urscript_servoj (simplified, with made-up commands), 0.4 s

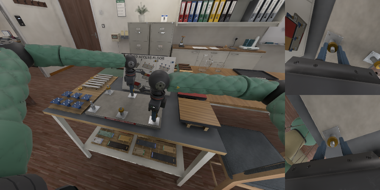R joints 89 29 -84 130 -87 95 -158, 506 28 55, 0 0 -100, 99 -17 0, 42. L joints 111 49 -112 113 100 -80 160, 713 222 54, 0 0 -100, -99 -16 0, 30. Torso joints 519. Base. Camera 148 20 453, 78 17 -60, 21 -98 0
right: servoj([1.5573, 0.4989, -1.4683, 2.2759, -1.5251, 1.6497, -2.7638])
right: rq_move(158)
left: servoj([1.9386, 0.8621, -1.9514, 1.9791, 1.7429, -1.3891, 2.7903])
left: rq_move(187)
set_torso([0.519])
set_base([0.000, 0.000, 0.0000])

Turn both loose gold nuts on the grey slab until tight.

right: servoj([1.5558, 0.4976, -1.4717, 2.2746, -1.5278, 1.6482, -2.7118])
right: rq_move(209)
left: servoj([1.9376, 0.8597, -1.9560, 1.9771, 1.7424, -1.3849, 2.7375])
left: rq_move(207)
set_torso([0.521])
set_base([0.000, 0.000, 0.0002])
